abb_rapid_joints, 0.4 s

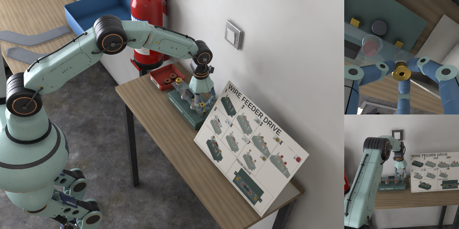R joints 13 45 66 -5 57 76, 607 -171 118, 3 -11 -99, 6 -99 11, 21, tips 0 -18 145, 17 7 146, -14 13 147. Torso joints 269. Base. Camera -75 -1178 1361, 32 60 -73, 88 -47 1
MoveAbsJ [13.2,45.4,66.3,-4.7,57.1,75.9], vmax, fine, tool0;
g_MoveTo 20.8;
Set_thumb [0.0,-18.1,145.3];
Set_index [16.9,6.8,146.4];
Set_middle [-13.7,13.0,146.6];
Set_torso [269.1];
Set_base [0.0,0.0,0.0];

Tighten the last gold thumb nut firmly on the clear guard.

MoveAbsJ [13.1,45.0,66.9,-4.6,56.5,124.6], vmax, fine, tool0;
g_MoveTo 5.4;
Set_thumb [0.0,-5.9,139.5];
Set_index [-5.6,2.1,134.8];
Set_middle [1.8,-6.5,134.5];
